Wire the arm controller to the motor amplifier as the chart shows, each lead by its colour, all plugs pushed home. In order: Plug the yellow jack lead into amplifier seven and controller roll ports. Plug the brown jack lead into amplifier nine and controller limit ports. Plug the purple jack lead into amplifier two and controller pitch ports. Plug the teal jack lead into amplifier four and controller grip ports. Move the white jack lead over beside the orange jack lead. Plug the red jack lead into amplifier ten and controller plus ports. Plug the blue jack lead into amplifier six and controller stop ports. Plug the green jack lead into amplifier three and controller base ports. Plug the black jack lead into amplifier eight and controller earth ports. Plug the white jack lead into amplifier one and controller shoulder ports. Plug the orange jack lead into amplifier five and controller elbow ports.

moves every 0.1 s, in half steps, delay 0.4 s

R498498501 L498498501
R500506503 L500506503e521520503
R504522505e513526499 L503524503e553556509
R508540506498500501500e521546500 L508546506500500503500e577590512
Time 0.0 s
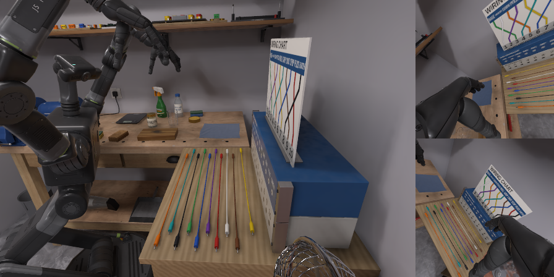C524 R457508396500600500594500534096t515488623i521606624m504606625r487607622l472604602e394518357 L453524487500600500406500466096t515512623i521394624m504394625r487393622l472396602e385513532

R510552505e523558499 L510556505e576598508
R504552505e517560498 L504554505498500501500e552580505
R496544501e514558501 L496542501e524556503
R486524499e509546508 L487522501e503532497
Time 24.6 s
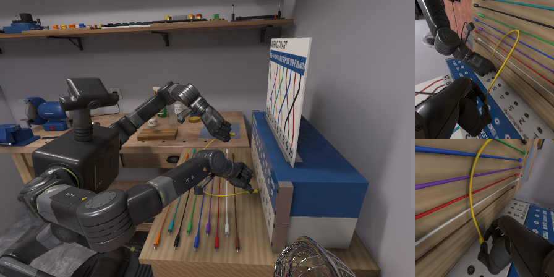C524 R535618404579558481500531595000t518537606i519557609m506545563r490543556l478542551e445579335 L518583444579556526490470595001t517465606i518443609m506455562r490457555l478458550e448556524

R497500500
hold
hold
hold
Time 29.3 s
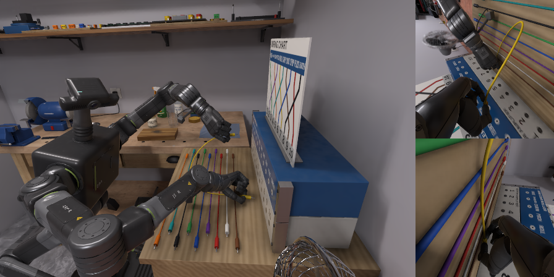C524 R530626404578559477528500596000t518536605i519559608m506543570r490540562l479539556e442590328 L518583444579556526490470595001t518465606i519443608m506455562r490457555l478458550e448556524

Rm500500497l500501498
R499500498t502517489i504482488m500501498
R494494500t502516490m500501498r499501499
R490478501t502515491i504483489m500501499r499501499l500501499
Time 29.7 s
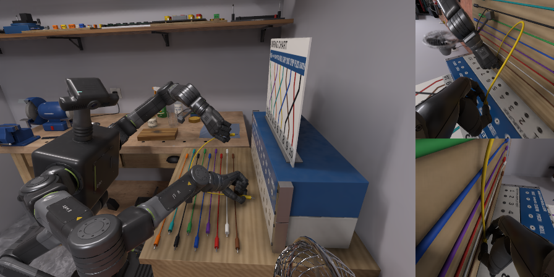C524 R530626404578559477528500596000t518536606i518559608m506543566r490540559l479539553e442590328 L518583444579556526490470595001t518465606i519443608m506455562r490457555l478458550e448556524

R483460502497498500500t501513492i503485490m500501499e495470497
R481450503490492501500t501509495i502489493m500501499r500501498l500501499e494452502
R481456503483486504500t500505497i501492496l500501499
R484462506476480505500r500501499
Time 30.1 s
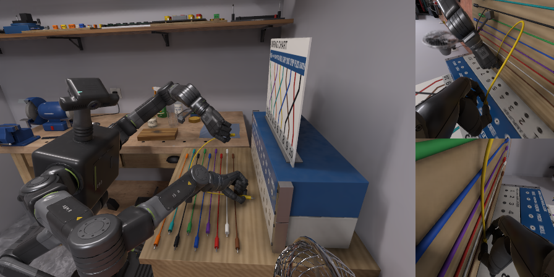C524 R529625404577559477528500596000t518536606i518559608m506544563r490541557l479540552e442590328 L519583444579556526490470595001t518465606i519443608m506455562r490457555l478458550e448556524

R485472505471478506500r500501500 L500500500
R493478504471478506500i501493496
R500484503474478507500
R511496501480484504500 L499496498
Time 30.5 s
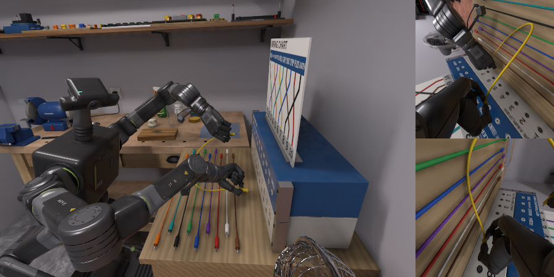C524 R526617404578558478522508597001t518536606i518558608m506545562r490542555l478542550e440582328 L518582444579556526490470595001t518465606i519443608m506455562r490457555l478458550e448556524

R523512499487490503500
R527522498
R523518496
R513508499
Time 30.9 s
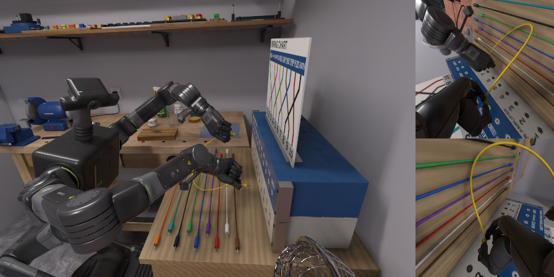C524 R526613405579557479506527596002t518535606i518558608m506545562r490543556l478542550e440574331 L519583444579556526490470595001t518465606i519443608m506455562r490457555l478458550e448556524

hold
hold
hold
hold
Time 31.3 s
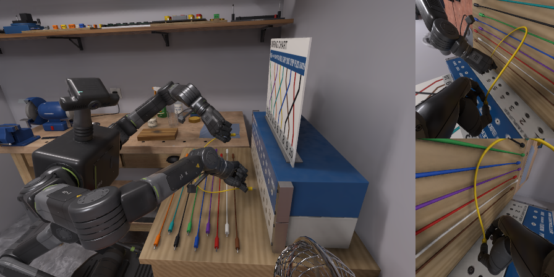C524 R531617404579557479503531595002t518535606i518558608m506545562r490543556l478542550e443576334 L519582444579556526490470595001t518465606i519443608m506455562r490457555l478458550e448556523

R506500498
R513500497t500505498i501494496
R516500497
R511498498t500504498
R507498499
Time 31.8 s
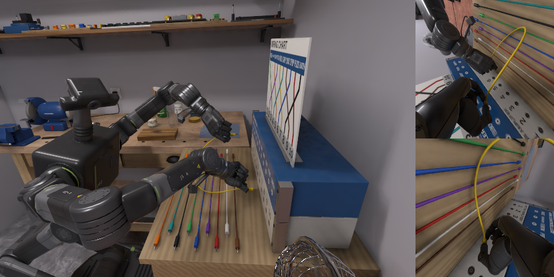C524 R531617404579557479503531595002t518535606i518558608m506545562r490543556l478542550e443576334 L519582444579556526490470595001t518465606i519443608m506455562r490457555l478458550e448556523

R506496500
R503498500499500498500i501495497
R500498500
hold
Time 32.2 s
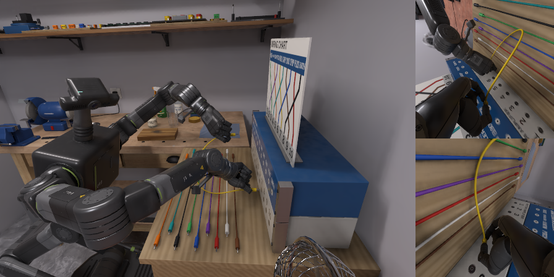C524 R534618404579557478503531595002t518535606i518558608m506545562r490543556l478542550e444577335 L519582444579556526490470595001t518465606i519443608m506455562r490457555l478458550e448556523

hold
R500498500 Lt501492496i500507497
R504498499
hold
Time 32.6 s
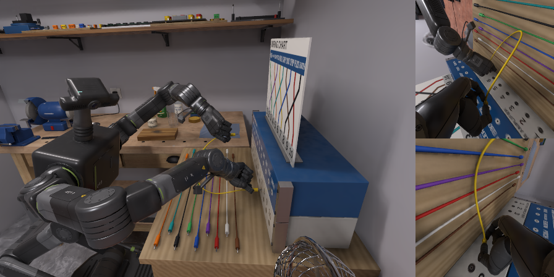C524 R535618404579557478504532595002t518535606i518558608m506545562r490543556l478542550e445577336 L519582444579556526490470595001t518465606i519443608m506455562r490457555l478458550e448556523

hold
Rt500506498i501494497
Rt501507497i502492496m500500501
Rt501508496i502491495
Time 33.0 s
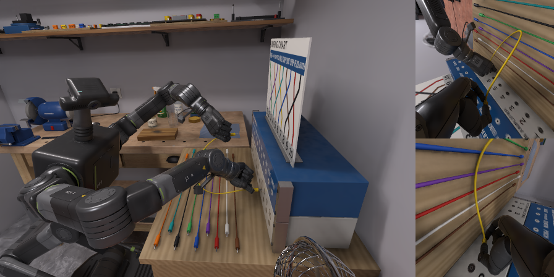C524 R536618404579557478504531595002t518535606i518558608m506545562r490543556l478542550e445577336 L519582444579556526490470595001t518465606i518443608m506455562r490457555l478458550e448556523

R504498499t502514493i503486491r500500501l500500501
R511498498t501515492i502485490
R514498498t501517490i503483489
Rt502519488i504482487r500500499
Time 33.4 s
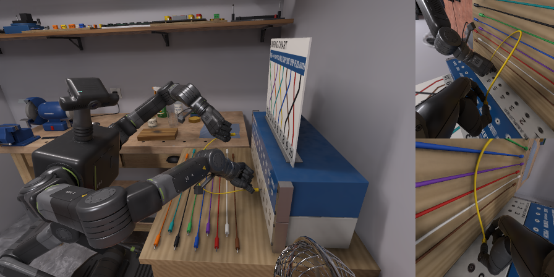C524 R536618403580557478504531595002t518535606i519558608m506545563r490543556l478542550e445577336 L519582444579556526490470595001t518465606i518443608m506455562r490457555l478458550e448556523

hold
hold
R509496498i504482488
R511496498
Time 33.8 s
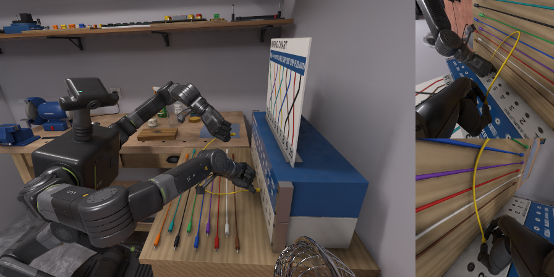C524 R537618403579557478503531595001t518535606i520557607m506545563r490543557l478542551e445578337 L518582444579556526490470595001t518465606i518443608m506455562r490457555l478458550e448556523

R511496498
hold
hold
hold
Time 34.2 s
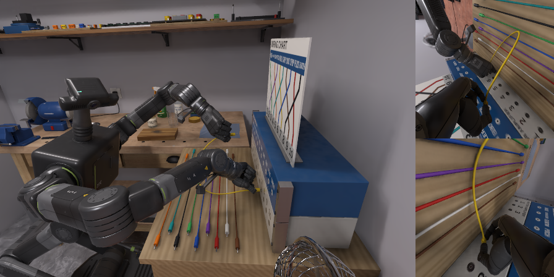C524 R537617404579557478503531595001t518535606i519557607m506545563r490543556l478542551e446578337 L518582444579556526490470595001t518465606i518443608m506455562r490457555l478458550e448556523

R509496495
R513494494
hold
R510498494
hold
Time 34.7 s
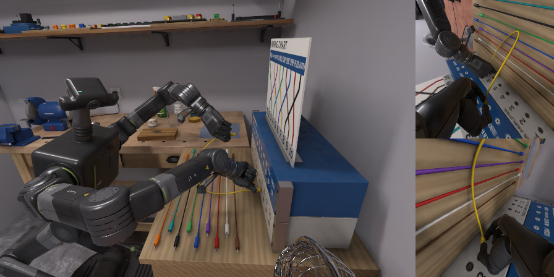C524 R538617404579557478503531595001t519536605i519557607m506545563r490543556l478542551e446578338 L519582444579556526490470595001t518465606i518443608m506455562r490457555l478458550e448556523

hold
R510498494
R515496493
Re502496506
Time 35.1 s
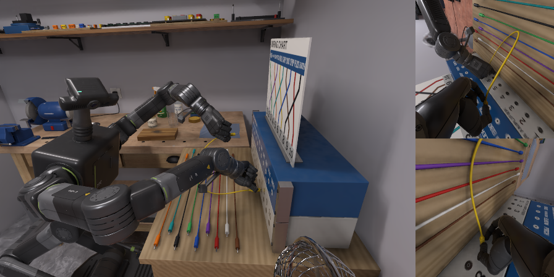C524 R539617404579557479503531595000t519536605i519557607m506545563r490543556l478542551e446578338 L519582444579556526490470595001t518465606i518443608m506455562r490457555l478458550e448556523

hold
hold
Rt500517490
hold
R500506494t502514492i503487493
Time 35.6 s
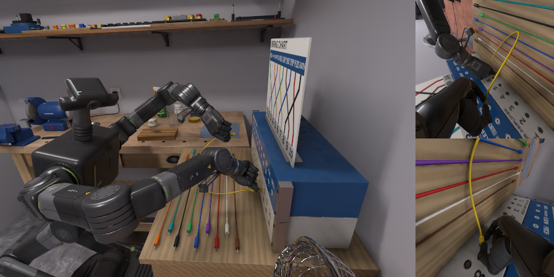C524 R540616404579557479503531595000t519536605i519557607m506545563r490543556l478542551e447578339 L519582444579556526490470595001t518465606i518443608m506455562r490457555l478458550e448556523

R495504497t502515492i503486493 L497498500
R493504498500500500500t499497504i499502504m500498511r500497510l501497508
Rt499501503i500499503
Rt500502500i500499501
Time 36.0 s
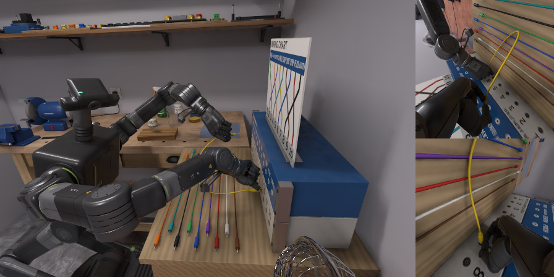C524 R541615403580556479504531595000t519541603i520552604m506545563r490543556l478542551e447577339 L519582444579556526490470595001t518465606i518443608m506455562r490457555l478458550e448556523

R497506497t501512493i502491495m500501500r500501500l501501500
R499498498500500500500t503519486i504484488m500500497r500500497l501500497
Rt503520487i504483488m500500497r500500497l501500497
Rt503519487m500500497r500500497l500500498
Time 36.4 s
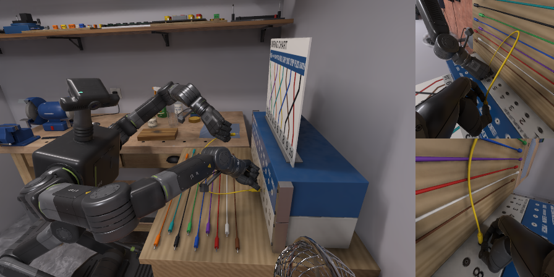C524 R540615403580556479504531595000t518540606i519552606m506543573r490540564l478539558e446577339 L519582444579556526490470595001t518465606i518443608m506455562r490457555l478458550e448556523

R497498500m500500497r500500497l500500498
Rt503519486i504482487m500500497l500501498
Ri504483487r500500498
Rt502514489i503487490
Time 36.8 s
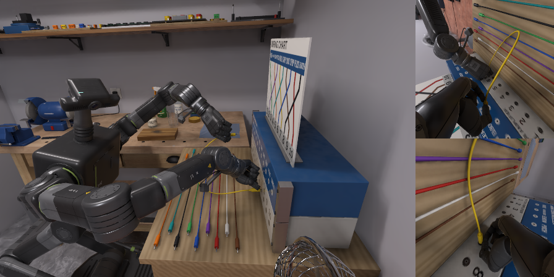C524 R540615403580556479504531595000t518542606i519552607m507543570r490540562l479539556e446577339 L519583444579556526490470595001t518465606i518443608m506455562r490457555l478458550e448556523

Rt501502496i501500497m500500502r500500502l500500502
Rt500489500i499512500m500500505r500500504l501498503
Rt499485502i498515502r500499504l500499505
Ri498513503m500500505r500500502
Rt500494501r500500502
Ri500501500
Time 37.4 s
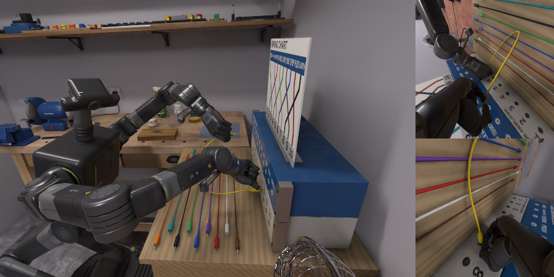C524 R540615403580556479504531595000t518542605i520552606m507544568r490540560l479540554e446577339 L519582444579556526490470595001t518465606i518443608m506455562r490457555l478458550e448556524

Ri500499500r500500502 Lt500492496
Rt500501500
hold
Ri500499500
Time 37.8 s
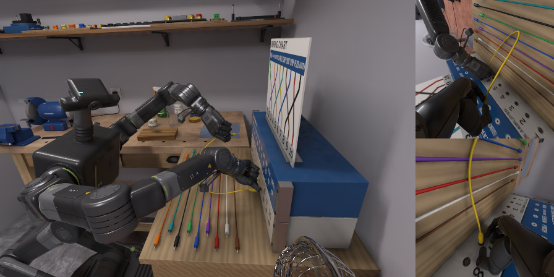C524 R540615403580556479504531595013t517528607i518567608m507543574r491540564l479539559e446577338 L519582444579556526490470595001t518465606i518443608m506455562r490457555l478458550e448556524

Rt500501500
R492504499499500493500
R483510502498498483500
R476516503499498477500
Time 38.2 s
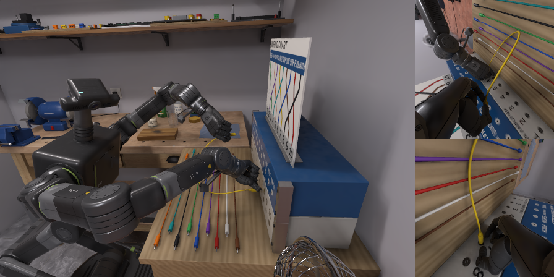C524 R540615403580556479504531595012t518528607i518566608m507543574r491540566l479539559e446577338 L519582444579556526490470595001t517465606i518443608m506455562r490457555l478458550e448556524

R473516502499498477500
R480512501498498483500
hold
R496500501
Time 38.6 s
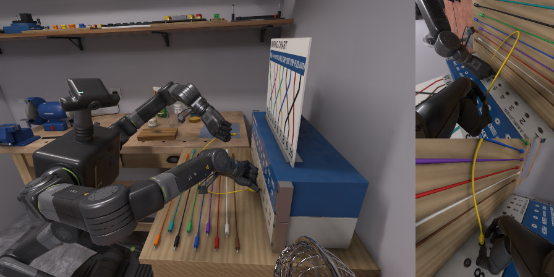C524 R539616403583552479505531595010t518529607i518565608m507543574r491540566l479539559e445577337 L519582444579556526490470595001t517465606i518443608m506455562r490457555l478458550e448556524

hold
hold
R498494501t500503500i500496500
Rt500504500i500495500
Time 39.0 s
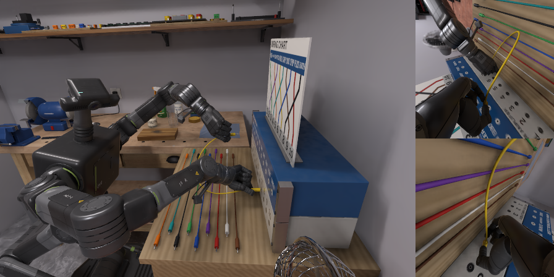C524 R536618404588542479507531595010t518529607i518565608m507543574r491540566l479539559e443580332 L519582444579556526490470595001t517465606i518443608m506455562r490457555l478458550e448556524

Rt500504500i500495500
Rt500503500i501495500
Ri501495500
Rt500502500i501495500
Rt500501498i500496498
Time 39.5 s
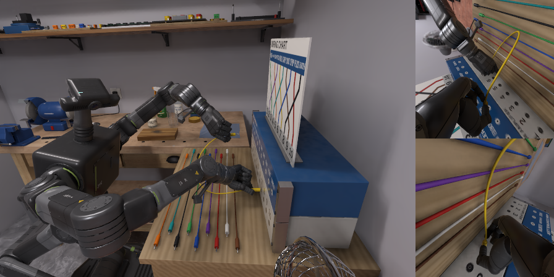C524 R536618404588542480507531595007t518531607i518562608m507543574r491540566l479539559e443579332 L519582444579556526490470595001t517465606i518443608m506455562r490457555l478458550e448556524

Rt501510494i502490493m500500497r500501498l500500498
Rt502518488i503484487r500500497l501500497
Rt503519488i504482487m500500497
Rt503521488i504480486m500500497r500500497l501501497
